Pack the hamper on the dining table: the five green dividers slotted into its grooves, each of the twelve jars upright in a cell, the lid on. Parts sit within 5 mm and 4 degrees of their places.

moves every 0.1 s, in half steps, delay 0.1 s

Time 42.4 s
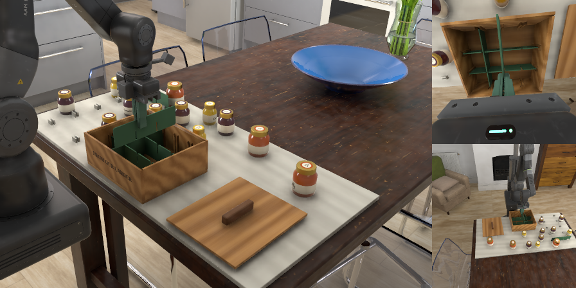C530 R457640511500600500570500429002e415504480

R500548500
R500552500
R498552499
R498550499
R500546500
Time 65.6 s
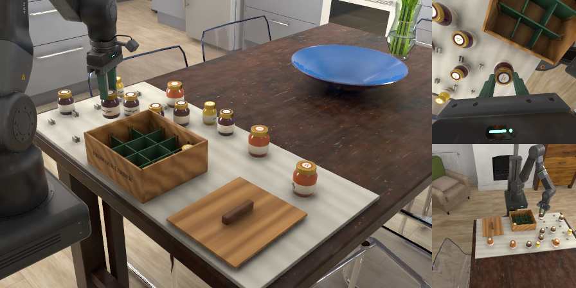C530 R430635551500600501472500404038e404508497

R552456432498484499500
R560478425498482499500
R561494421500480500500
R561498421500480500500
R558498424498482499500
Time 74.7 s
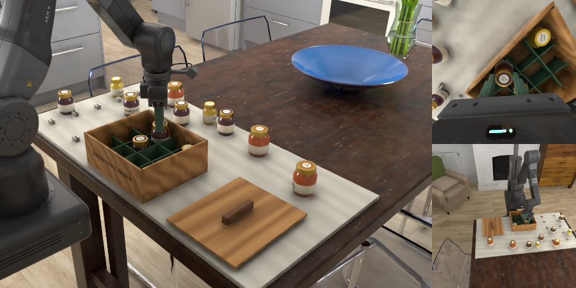C530 R466651530500600500508500400038e426513499

R498522499500498500510
R500510497500498500504
hold
hold
hold
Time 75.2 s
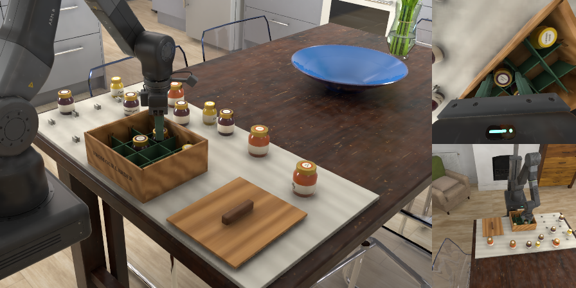C530 R466655530500600500509500400048e429516503

hold
hold
hold
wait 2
R498478499
R498452499500500500512
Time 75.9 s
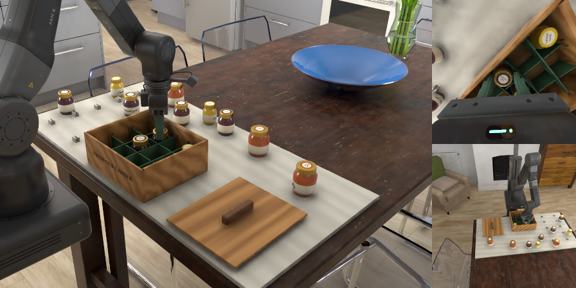C530 R466655530500600500508500400042e429516503

R500424500
R502410507
R510436543500498500500
R515472582
R521494601499496502500
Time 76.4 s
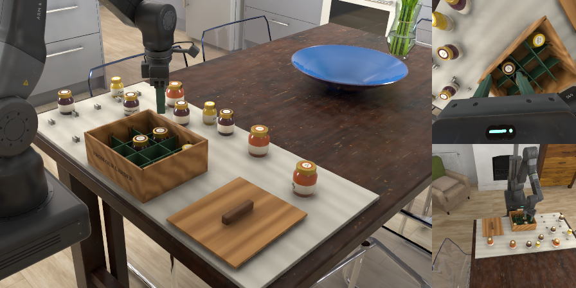C530 R468637537500600500509500400054e421510493

R522500603
R522502603500496500500
R521504601
R520514599503496500500
R519526590503496500500
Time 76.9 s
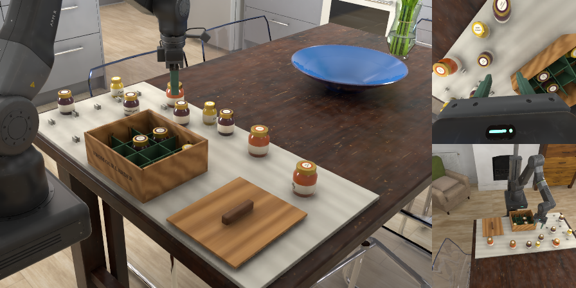C530 R474638566500600499512499401054e426519510

R513536565
R506542538
R502536514
R500524500
R500510497
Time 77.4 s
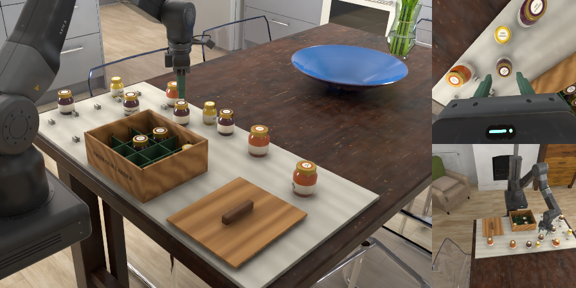C530 R477647579500600500514500401054e431530522

hold
hold
hold
R500518497
R500536497
R500538497
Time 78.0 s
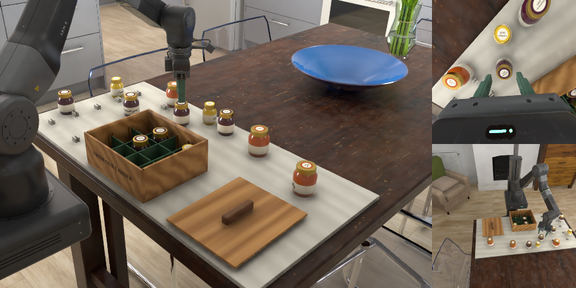C530 R477651579500600500514500401054e431532524

R500528497500500500460
R500516497500500500460
R501506498500500500460
R501500498500500500460
R500500497500500500490
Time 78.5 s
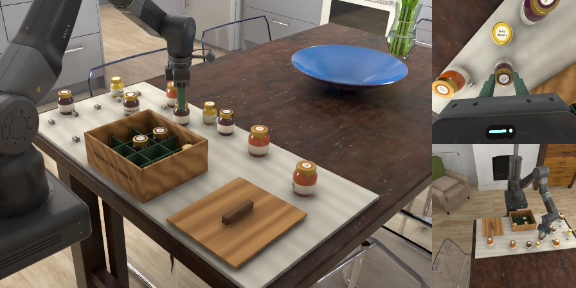C530 R477657579500600500514500401039e433535527

R500500497501500498490
R500500497500500500490
hold
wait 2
R500480497
R499458494
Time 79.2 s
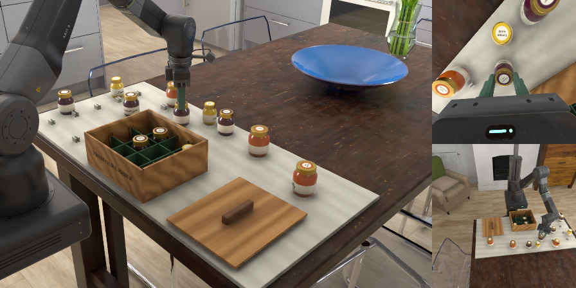C530 R477657578500600500514500401039e433535526

R501430486
R499414472
R500412454
R499424439500498500500
R500440424
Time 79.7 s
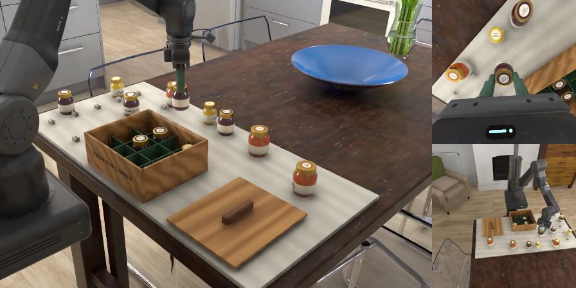C530 R477639573500600500514500401039e429524516

R500454412
R500470404500498500500
R500482402
R500490402
R500494402
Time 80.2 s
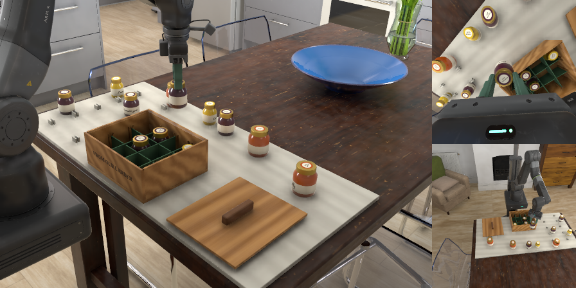C530 R477628549500600501516501401039e424512497

R499496403498498499500
R499498406
R498500423
R498502443
R499510469
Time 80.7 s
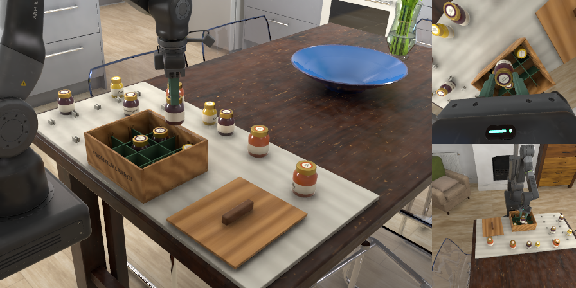C530 R477628524500600500517500401039e421507484

R500516490
R500512500
hold
hold
R497512500
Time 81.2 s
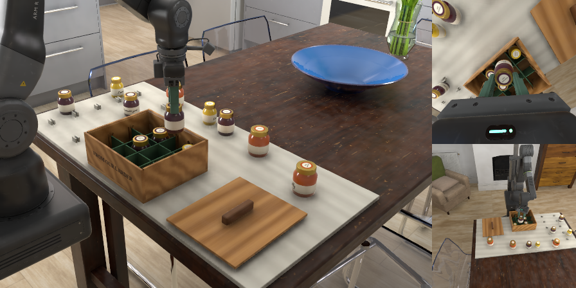C530 R477631520500600500517500401039e422507483

R497530500
R497544500
R498550499
R498554499
R498554499
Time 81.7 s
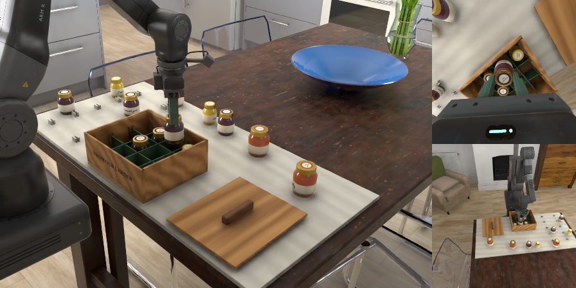C530 R476640520500600500517500401039e427510489

R498548499
R500542500
R498532499
R498522499500498500510
R500510497500498500504
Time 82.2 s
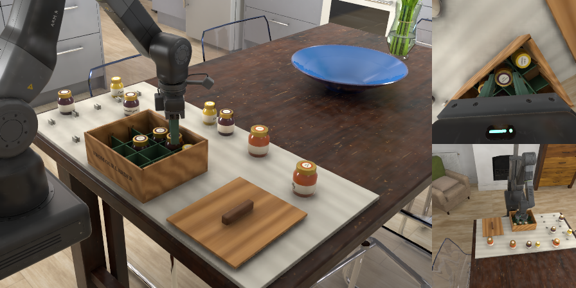C530 R476654520500600500517500401039e434516497

hold
hold
hold
R498498499
hold
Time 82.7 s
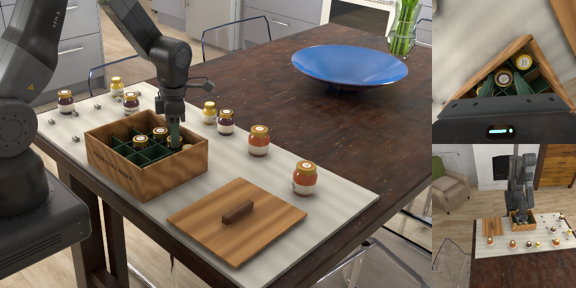C530 R476655520500600500517500402043e435516498

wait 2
R498480499
R498458499500500500512
R498430499
R503416502
R521434529
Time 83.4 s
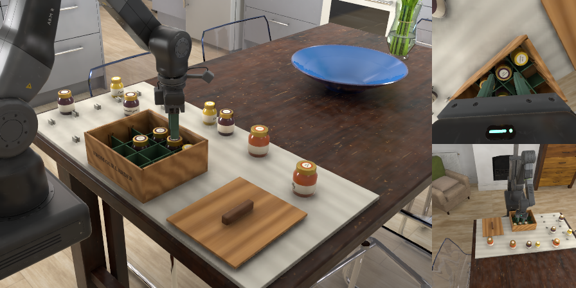C530 R476646520500600500517500402043e430512492

R542466557
R557488574
R559496578
R559500578
R559500578
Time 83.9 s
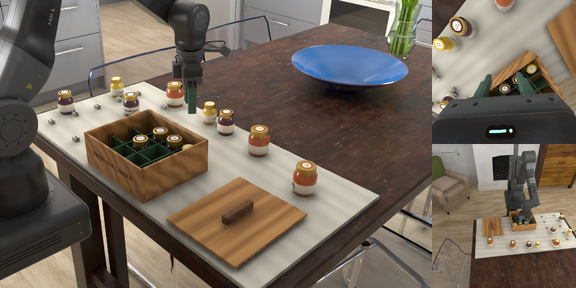C530 R488636535500600499517499402055e433515496

R557502577
R557506577
R556516575
R551526569
R535536547
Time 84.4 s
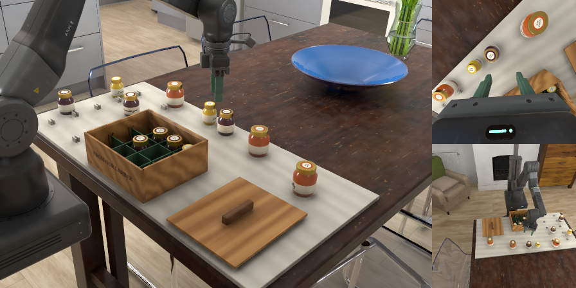C530 R505639557500600499517499402055e444528510

R519540525
R507532510
R500522503
R498512499
hold
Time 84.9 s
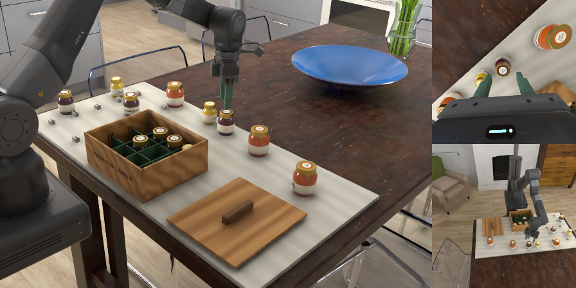C530 R510648564500600499517499402055e449537518

hold
hold
R502518501
R503536502
R503540502
R500530500503502500460
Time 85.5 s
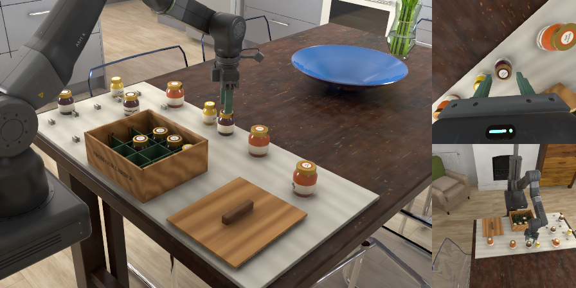C530 R510653565500600499517500402055e451540519

R498516499503502500460
R498504499500500500460
R498500499
R498500499500500500460
R498500499500500500490
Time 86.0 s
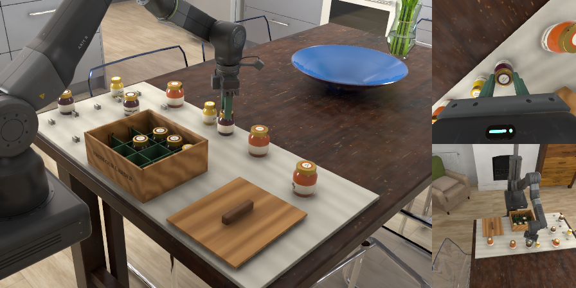C530 R511657565500600500517500401039e452542520

R498500499500500500490
R498500499500500500490
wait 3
R497480498
R496456495
R491428488
R483410477
R469410461
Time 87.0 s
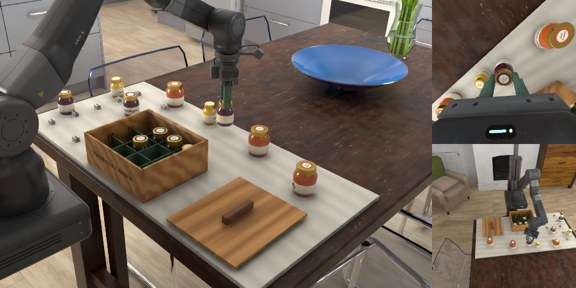C530 R509646564500600500517500401038e449537517

R459422448
R450442437
R445456427
R440472424
R437482421
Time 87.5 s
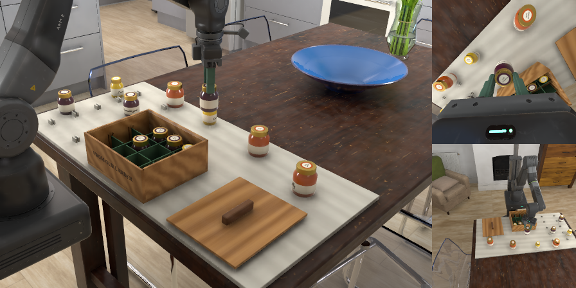C530 R496629547500600501517501401038e437519502

R437492421
R437496421
R436498419
R436496419
R437496421
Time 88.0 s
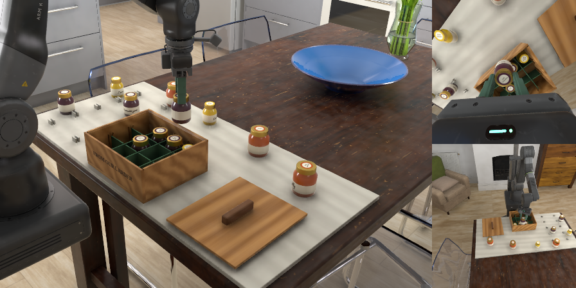C530 R479628526500600500517500401038e424508487

R439498425
R450500437
R464504452
R479510474
R493516492
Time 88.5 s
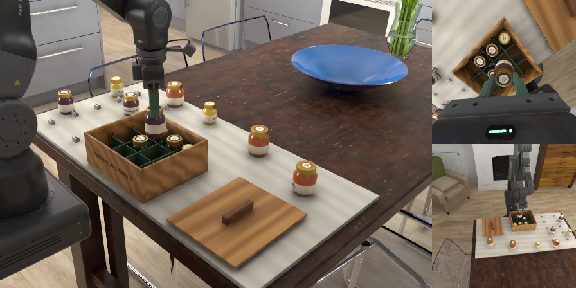C530 R465629509500600500517500401038e413503474

R500512500
hold
hold
hold
R497512500
R496530499
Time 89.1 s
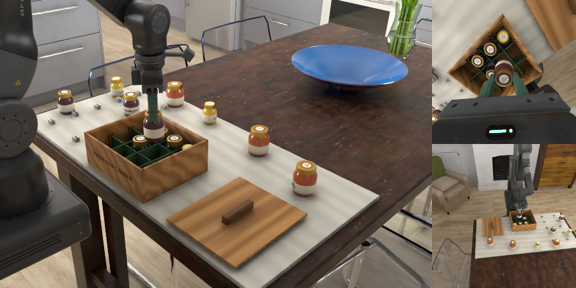C530 R465631509500600500517500401038e414503475

R497544500
R498552499
R498554499
R500552500
R498548499
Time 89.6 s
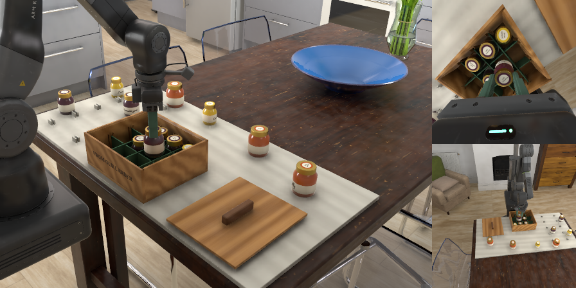C530 R465644509500600500517500401038e422507484

R498544499
R498532499
R498522499500500500510
R498510499500500500504
hold
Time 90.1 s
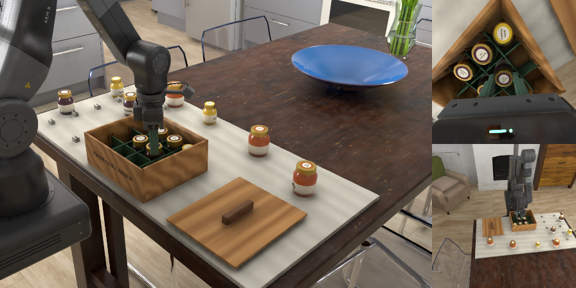C530 R465655509500600500517500401038e430512493

hold
hold
hold
hold
hold
hold
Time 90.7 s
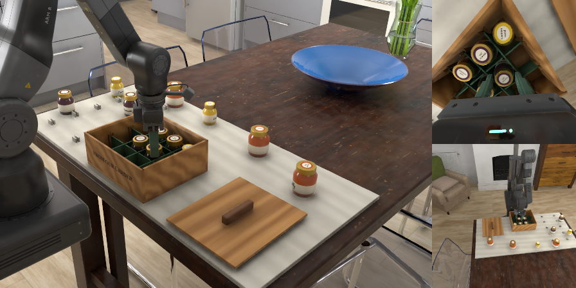C530 R465655509500600500517500401048e430512493

hold
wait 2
R500482497
R502462504500500500505
R512454527501504498500
R526460555501508498500
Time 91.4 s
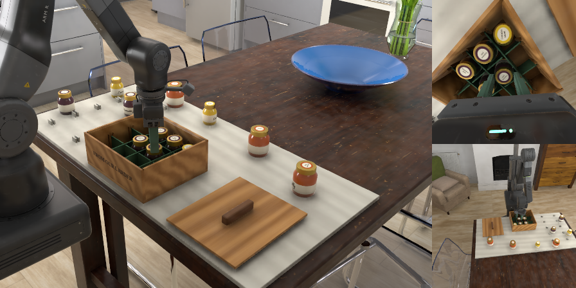C530 R465651509500600500517500401042e427510490

R533476576500510500500
R538492585499510502500
R540500589500510500500
R540500589500510500500
R539498588500512500500
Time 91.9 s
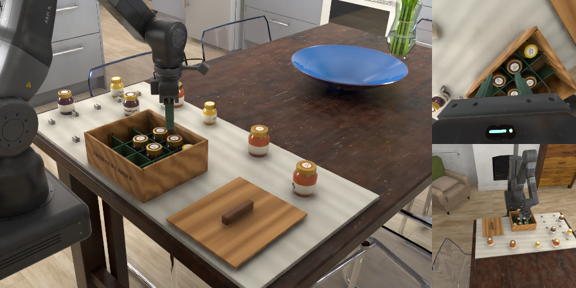C530 R474645530500600500508500400047e429513497

R539500588501512498500
R540500586501510498500
R542498587503510500500
R542498587503512500500
R540498586500512500500
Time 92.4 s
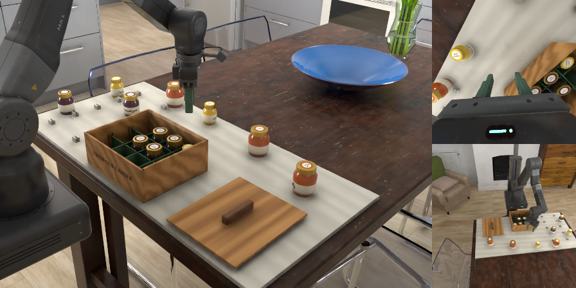C530 R486645554500600500497500400047e435523510

R538500585500510500500
R536500581501510498500
R531500569503510500500
R522502550503506500500
R513510525
